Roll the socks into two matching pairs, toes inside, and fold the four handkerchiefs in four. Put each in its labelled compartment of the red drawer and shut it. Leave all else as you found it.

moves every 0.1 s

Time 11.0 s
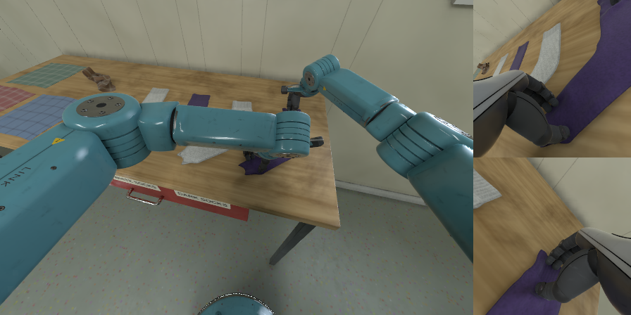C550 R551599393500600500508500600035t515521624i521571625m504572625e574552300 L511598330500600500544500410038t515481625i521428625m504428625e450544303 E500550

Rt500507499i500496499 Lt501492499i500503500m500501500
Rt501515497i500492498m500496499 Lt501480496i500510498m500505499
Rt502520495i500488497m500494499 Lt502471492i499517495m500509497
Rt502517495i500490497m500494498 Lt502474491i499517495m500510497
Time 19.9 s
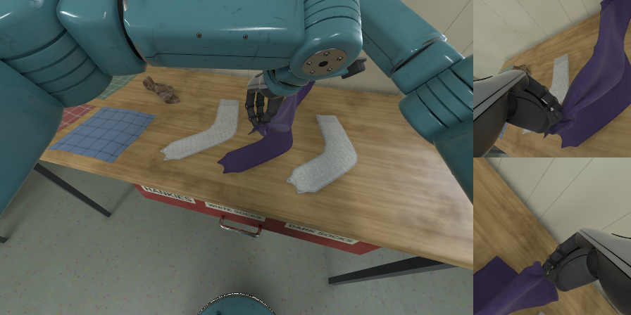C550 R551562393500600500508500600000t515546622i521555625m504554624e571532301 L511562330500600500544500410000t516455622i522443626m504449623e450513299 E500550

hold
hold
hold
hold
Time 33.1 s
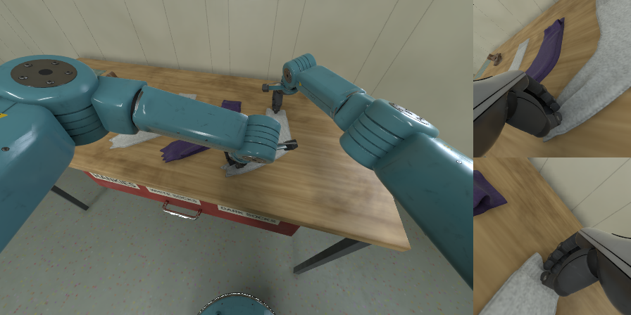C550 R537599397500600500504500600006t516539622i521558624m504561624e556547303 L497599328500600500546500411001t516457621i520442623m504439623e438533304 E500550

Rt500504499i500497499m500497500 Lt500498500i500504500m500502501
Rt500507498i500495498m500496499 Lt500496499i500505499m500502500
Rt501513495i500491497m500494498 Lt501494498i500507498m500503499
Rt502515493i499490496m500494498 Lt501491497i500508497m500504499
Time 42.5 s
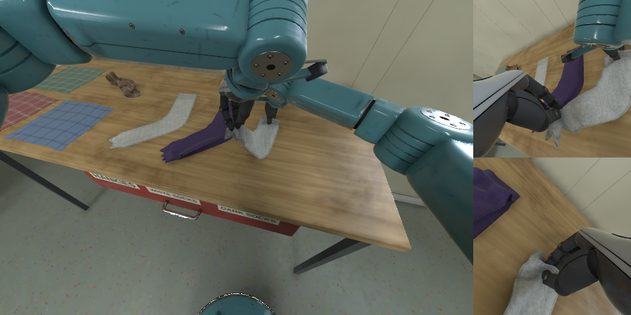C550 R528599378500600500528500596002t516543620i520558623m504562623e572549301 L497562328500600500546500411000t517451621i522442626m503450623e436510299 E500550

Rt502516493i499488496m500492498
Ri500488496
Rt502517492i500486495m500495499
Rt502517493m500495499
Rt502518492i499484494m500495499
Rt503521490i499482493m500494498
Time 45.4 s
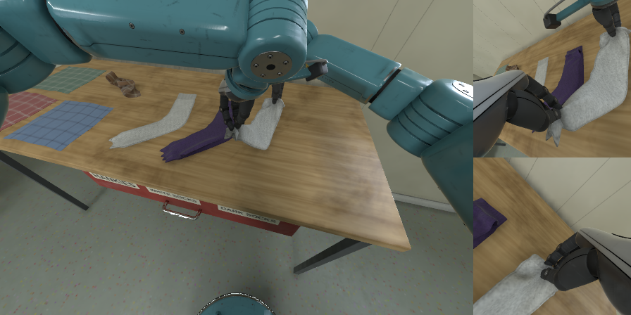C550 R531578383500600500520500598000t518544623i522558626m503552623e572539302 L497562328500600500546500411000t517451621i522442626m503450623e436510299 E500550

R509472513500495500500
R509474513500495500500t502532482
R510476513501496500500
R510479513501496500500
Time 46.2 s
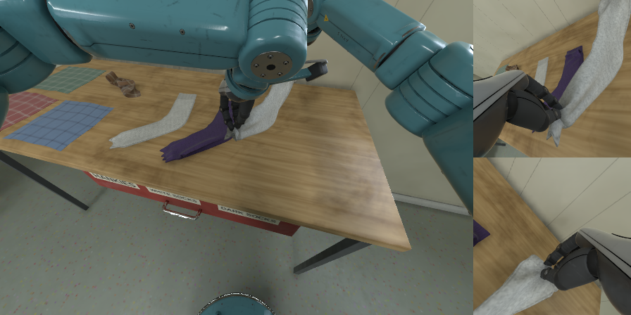C550 R538562392500600500509500600000t518544623i522558626m503551623e565529302 L497562328500600500546500411000t517451621i522442626m503449623e436510299 E500550

hold
hold
B501501500
B503507500
B506517500
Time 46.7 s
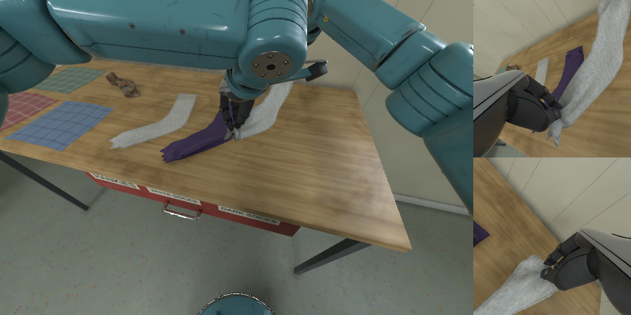C550 R538562392500600500510500600000t518544623i522558626m503551623e564529302 L497562328500600500546500411000t517451621i522442626m503449623e436510299 E500550

B509528500
B513537500
B516545499
B518551499
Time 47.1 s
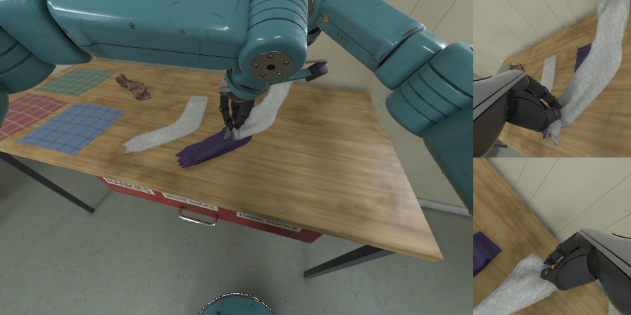C550 R538562392500600500510500600000t518544623i522558626m503551623e564529302 L497562328500600500546500411000t517451621i522442626m503449623e436510299 E500550

B519556499
B521559500
B522561500
B521560499
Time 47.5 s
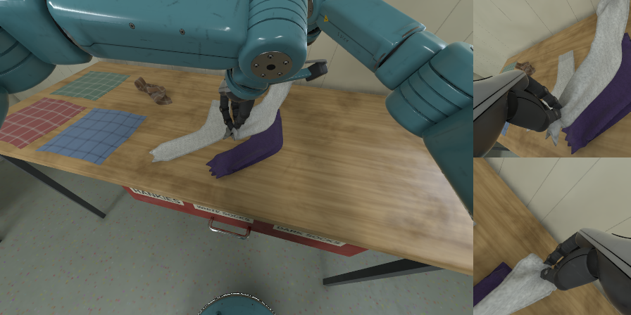C550 R538562392500600500510500600000t518544623i522558626m503551623e565529302 L497562328500600500546500411000t517451621i522442626m503449623e436510299 E500550

B520558499
B519555500
B518551500
B516544499
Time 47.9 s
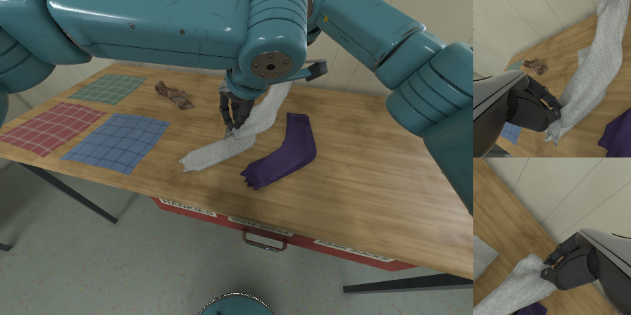C550 R538562392500600500510500600000t518544623i522558626m503551623e565529302 L497562328500600500546500411000t517451621i522442626m503449623e437510299 E500550

B513536499
B509527500
B506518500
B503508500
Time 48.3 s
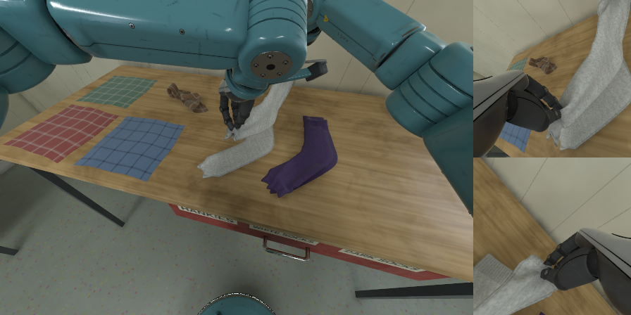C550 R538562392500600500510500600000t518544623i522558626m503551623e565529302 L497562328500600500546500411000t517451621i522442626m503449623e437510299 E500550

hold
hold
hold
hold
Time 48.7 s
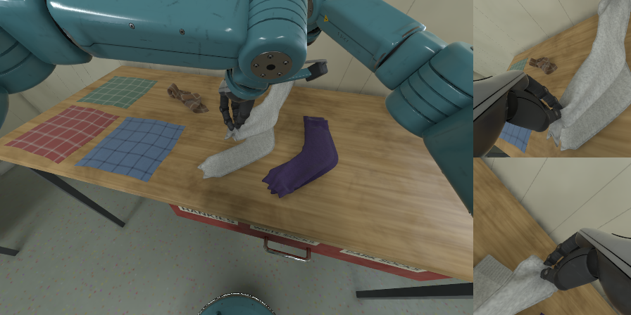C550 R538562392500600500510500600000t518544623i522558626m503551623e565529302 L497562328500600500546500411000t517451621i522442626m503449623e436510299 E500550

hold
hold
hold
hold
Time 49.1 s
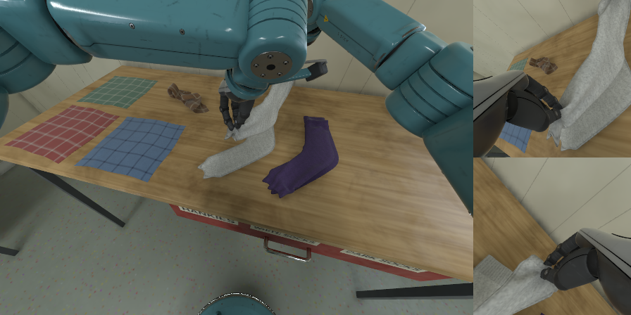C550 R538562392500600500510500600000t518544623i522558626m503551623e565529302 L497562328500600500546500411000t517451621i522442626m503449623e436510299 E500550

hold
hold
hold
hold
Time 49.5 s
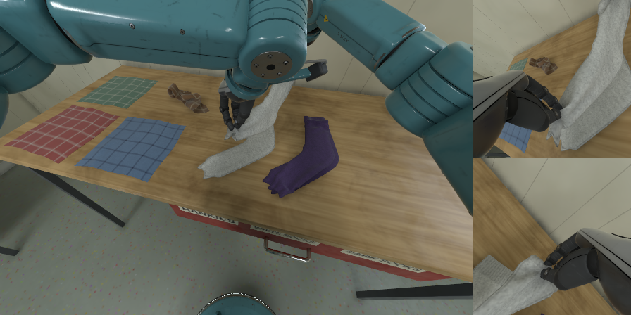C550 R538562392500600500510500600000t518544623i522558626m503551623e565529302 L497562328500600500546500411000t517451621i522442626m503449623e436510299 E500550

hold
hold
hold
R505503494 L505503494
R510506488 L510505488
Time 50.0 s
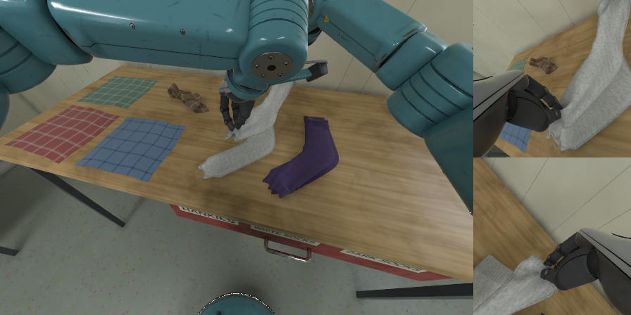C550 R538562391500600500509500600000t518544623i522558626m503551623e567530302 L498563327500600500547500411000t517451621i522442626m503449623e437510299 E500550

R514508485 L513507484
R512508485 L512508484
R509509486 L510509486
R508510487 L509509487
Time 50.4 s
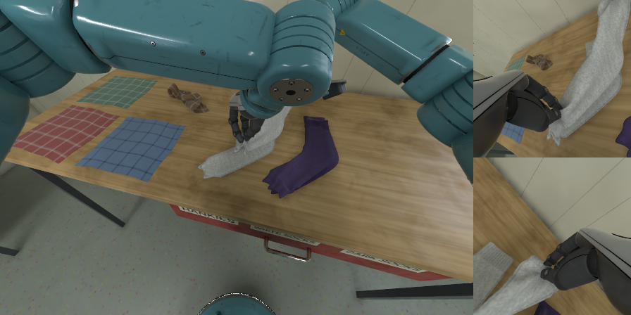C550 R543566385500600501510499600000t518544623i522558626m503551623e579533299 L503566321500600500546500411000t517451621i522442626m503449623e442511299 E500550

R507511489 L507510488
R505511491 L505511490
R503511494 L503512493e508490496
R501512497 L501512496
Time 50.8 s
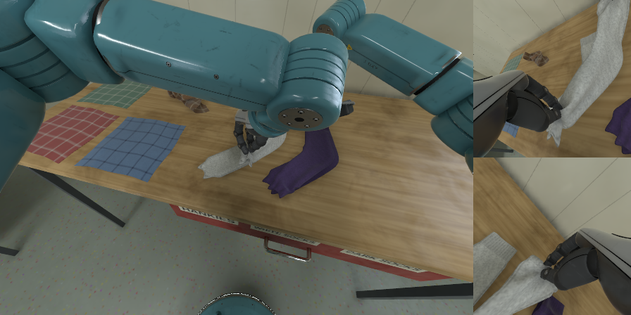C550 R545571381500600500510500600000t518544623i522558626m503551623e585536297 L505571317500600500546500411000t517451621i522442626m503449623e446511299 E500550

R496512500 L497511499
R491514504 L493513503
R486514507 L487514507
R483513508 L482514508
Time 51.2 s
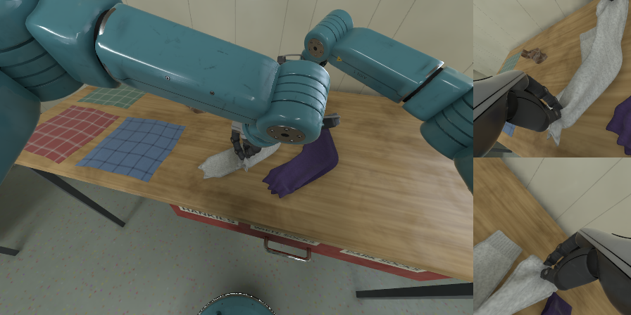C550 R542577382500600500510500600000t518544623i522558626m503551623e582539299 L502576318500600500546500411000t517451621i522442626m503449623e443512299 E500550

R481513509 L481514509
R482514509 L482514509
R484514508 L483514508
R485514507 L484513507
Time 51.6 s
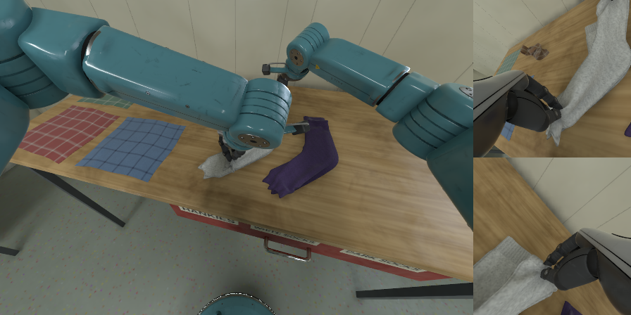C550 R534583386500600500510500600000t518544623i522558626m503551623e574541301 L495582322500600500546500411000t517451621i522442626m503449623e436516301 E500550

R485513507 L485513507
R486513507 L486513507
R487513507 L487513507
R488513506 L488513506
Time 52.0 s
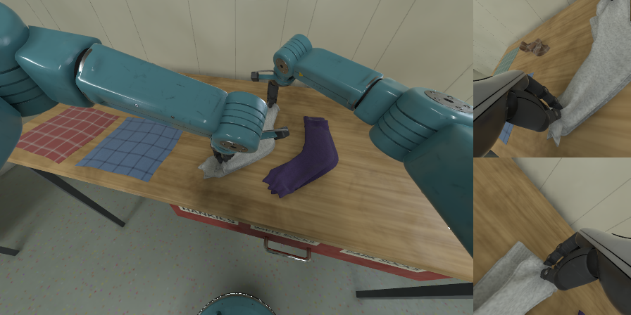C550 R529588389500600500510500600000t518544623i522558626m503551623e566543302 L489588325500600500546500411000t517451621i522442626m503449623e431519302 E500550

R489513505 L489513506
R490513505 L490513505
R491512505 L491513504
R492512504 L491512504
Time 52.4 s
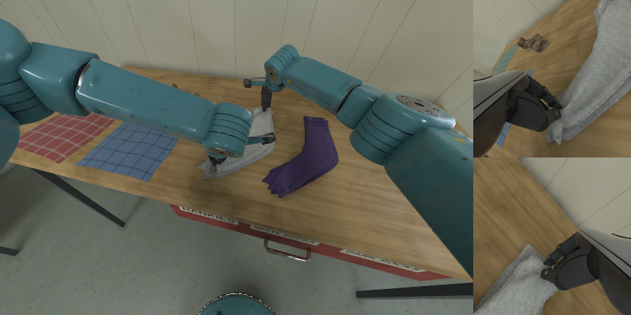C550 R524594391500600500510500600000t518544623i522558626m503551623e558545303 L484594327500600500546500411000t517451621i522442626m503449623e427522302 E500550

R493512503 L493512503
R494510503 L494511502
R497506502 L496506502
hold
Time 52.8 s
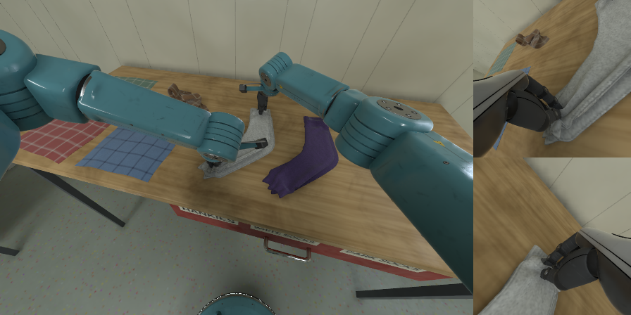C550 R522598392500600500510500600000t518544623i522558626m503551623e553546303 L482598328500600500546500411000t517451621i522442626m503449623e425524302 E500550

hold
hold
Rt502529484i498475488m502493496 Lt503476487i497526488m502506497
Rt500515493i498484494m501499499 Lt501490495i498517493m501501499
Rt498498500i500495498m500504501 Lt499506502i499506498m501496502
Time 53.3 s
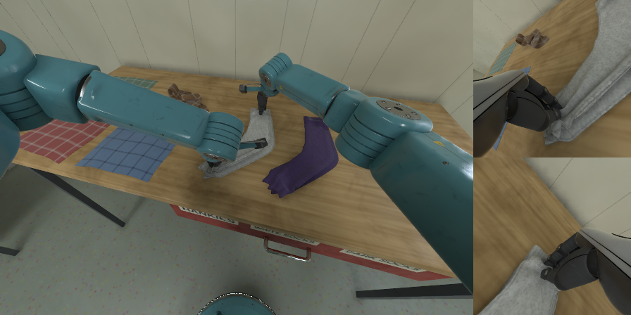C550 R522598392500600500510500600000t518544623i521558626m505552623e553546303 L482598328500600500546500411000t517451621i522442626m504449623e425525302 E500550

Rt497492501i501499499m500506502 Lt498512503i499501499m500494502
Rt497492501m500506502 Lt498513503m500494502
Rt498493502i500501500 Lt498511503i499501499m500495501
Rt499493501i500504500m500505500 Lt500507501i499498500m500496500
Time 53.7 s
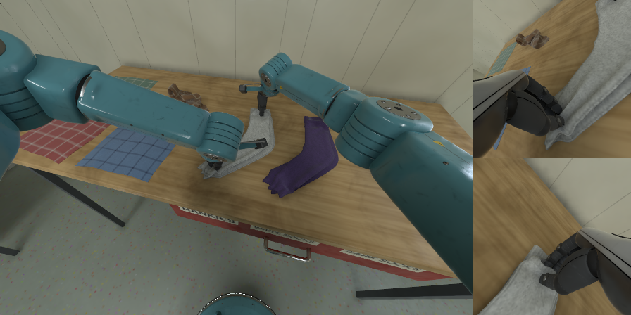C550 R522598392500600500510500600007t515536624i521557625m504558625e553546303 L482598328500600500546500411006t515464624i521443625m504443625e425525302 E500550

Rt500496500m500503500 Lt500502500m500498500
Rt500498500 Li500498500
hold
Rt500497500i500504500m500504500 Lt500502500i500497500m500497500
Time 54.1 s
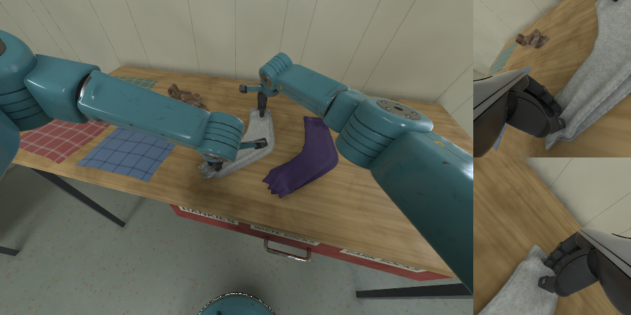C550 R522598392500600500510500600014t515532625i521561625m504561625e553546303 L482598328500600500546500411010t515466624i521441625m504440625e425525302 E500550

Li500497500
Lm500498500
hold
Rt501496500i500504500m500504500 Lt500503500i500497500m500497500
Rm500503500
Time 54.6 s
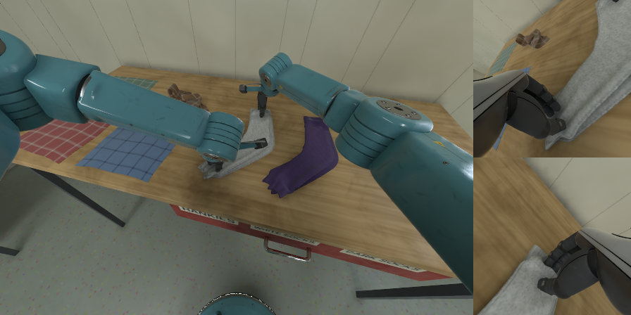C550 R522598392500600500510500600022t515529624i521565625m504566625e553546303 L482598328500600500546500411016t515468624i521438625m504438625e425525302 E500550

hold
Rt500499500
Rt500496500i500504500m500504500 Lt500503500i500497500m500497500
hold
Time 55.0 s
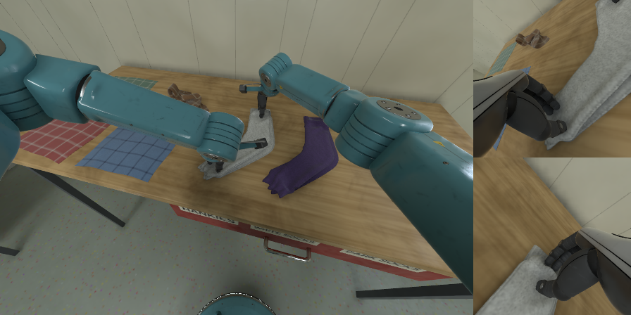C550 R522598392500600500510500600030t515524624i521569625m504570625e553546303 L482598328500600500546500411022t515472624i521435625m504434625e425525302 E500550

Lm500498500
hold
Rt500496500i500504500m500504500 Lt501503500i500497500m500497500
hold
Lm500498500
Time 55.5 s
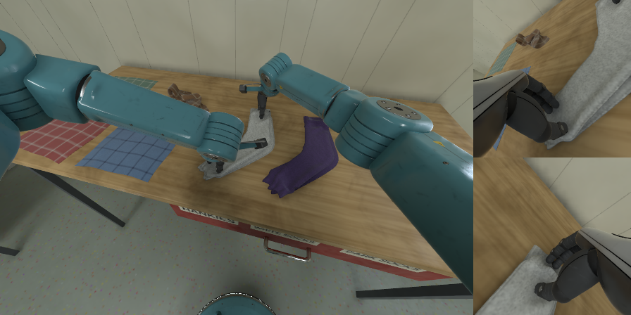C550 R522598392500600500510500600039t515520624i522574625m504574625e553546303 L482598328500600500546500411029t515475624i521432625m504431625e425525302 E500550

hold
Rt500496500i500504500m500503500 Lt500504500i500497500m500497500
Rm500503500
hold
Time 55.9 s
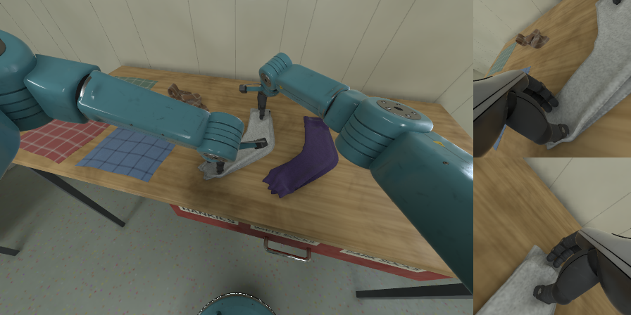C550 R522598392500600500510500600046t515516624i522578625m504578625e553546303 L482598328500600500546500411035t515478624i521429625m504428625e425525302 E500550

hold
R500494500 L500494500
R500483500 L500483500
R500474500 L500474500
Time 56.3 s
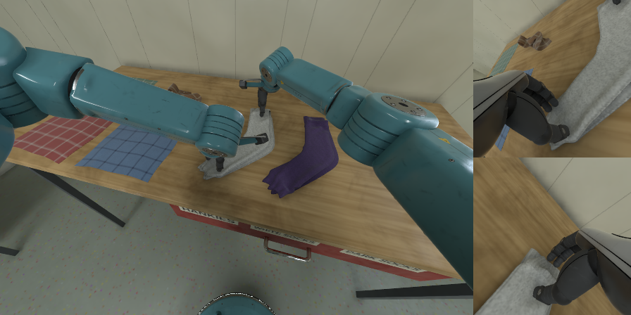C550 R522593392500600500510500600048t515516624i522578625m504578625e554545303 L482593328500600500546500411036t515479624i521428625m504427625e424523302 E500550

R500472500 L500472500
R500472500 L500472500
R500472500 L500472500
R500478500 L500478500
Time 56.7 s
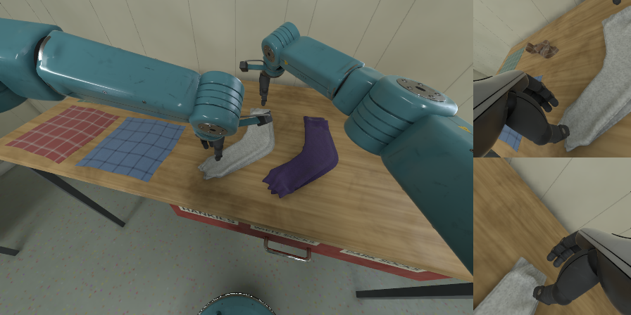C550 R522581392500600500510500600048t515516624i522578625m504578625e554538303 L482581328500600500546500411036t515479624i521428625m504427625e423517300 E500550

R500489500 L500490500
hold
hold
hold
R500499500 L501499500
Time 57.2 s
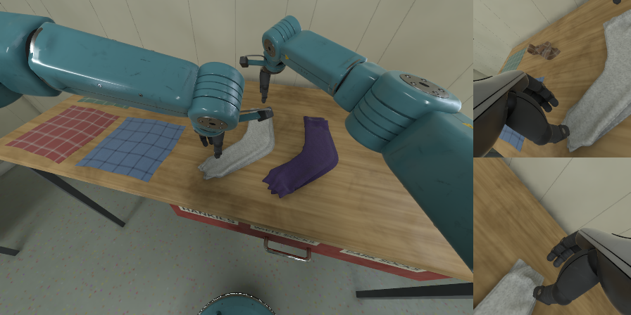C550 R522580392500600500510500600048t515516624i522578625m504578625e554537303 L482580328500600500546500411036t515479624i521428625m504427625e422516300 E500550

R500494500 L501495500e498502500
R500486499e494485495 L500487499501500500500e496508500
R499477498501500500500e488476492 L499479499e495509499
R499472499e477471489 L499474499e497506497
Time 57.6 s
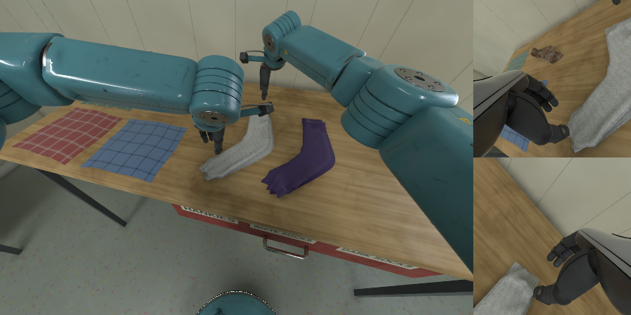C550 R522578395500600501510499600048t515516624i522578625m504578625e551536304 L482578330500600501546501411036t515479624i521428625m504427625e421523302 E500550

R500469499501500500500e478470488 L500473500e498502495
R500469497502500500500e489473490 L500478500e500499495
R501467496502500500500e492472490 L500480500e501497494
R500465495502500500500e490471490 L500480500e501496494
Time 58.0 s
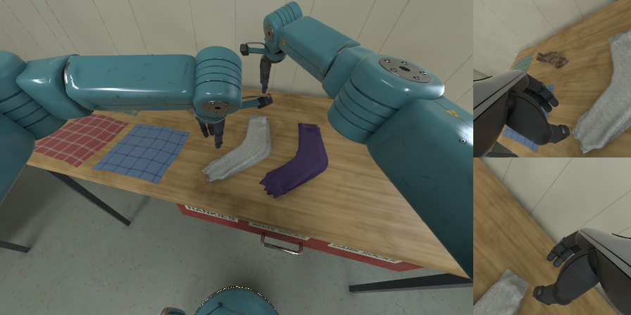C550 R522573398500600503510497599048t515516624i522578625m504578625e544533304 L482577335500600501547501411036t515479624i521428625m504427625e421532305 E500550

R499463495503500500500e494471491 L500480500e502498494
R500464495503500500500e496471491 L500480501e503501494
R501469496502500500500e492473490 L501484501e504504493
R500481497e491481492 L500491501500500500500e504510494
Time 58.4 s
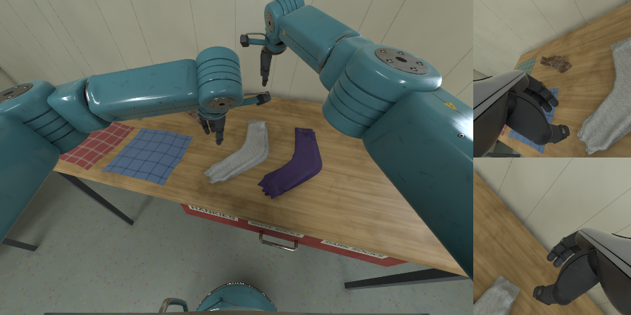C550 R522568400500600506509494599048t515516624i522578625m504578625e541531304 L482579339500600501547500411036t515479624i521428625m504427625e422542306 E500550

Le503512496
R500499501 L500501501
R500500501500500500500 L500500501500500500500
hold
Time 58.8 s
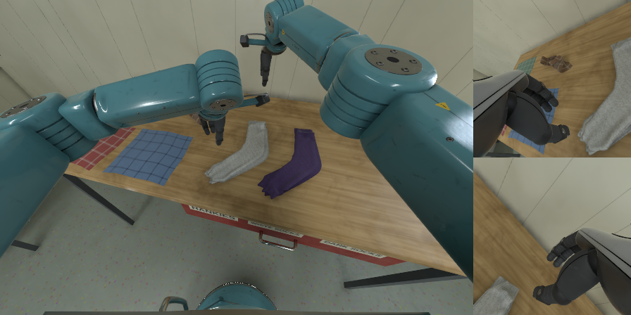C550 R522569400500600506509494599048t515516624i522578625m504578625e540530303 L482580340500600500547500411036t515479624i521428625m504427625e423546305 E500550

hold
Re508499501 B499498501
B497491505
L501499499 B495481512
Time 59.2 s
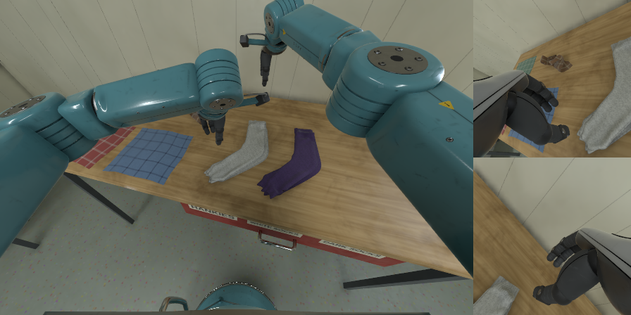C550 R522568400500600507509493599048t515516624i522578625m504578625e542529304 L482580340500600500547500411036t515479624i521428625m504427625e423546306 E500550

B492470518
R501499499 B489460524
B487452529
B486445533
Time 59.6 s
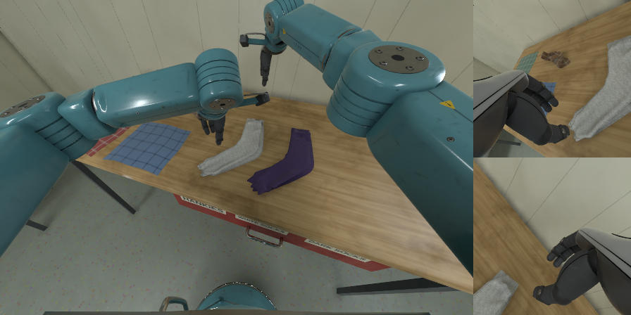C550 R522568400500600506510494599048t515516624i522578625m504578625e540529304 L482580340500600500546500411036t515479624i521428625m504427625e421546307 E500550

B485441536
B485439538
B485439537
B485441536
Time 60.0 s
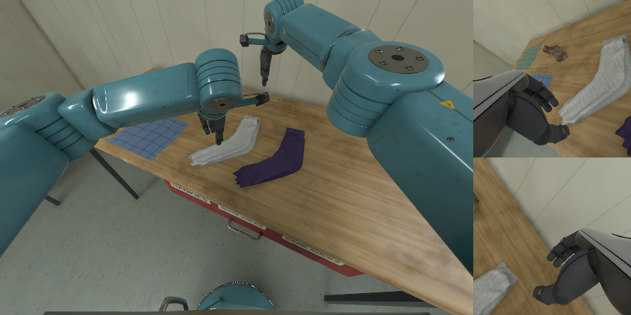C550 R522568400500600506510494599048t515516624i522578625m504578625e540529304 L482580340500600500546500411036t515479624i521428625m504427625e421546308 E500550

B486445534
B488451530
B490459525
B492469520
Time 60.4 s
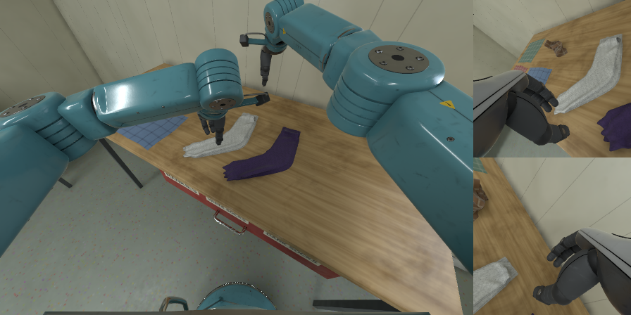C550 R522568400500600507510494599048t515516624i522578625m504578625e541529304 L482580340500600500547500411036t515479624i521428625m504427625e421546307 E500550

B494479514
B497489507
hold
hold
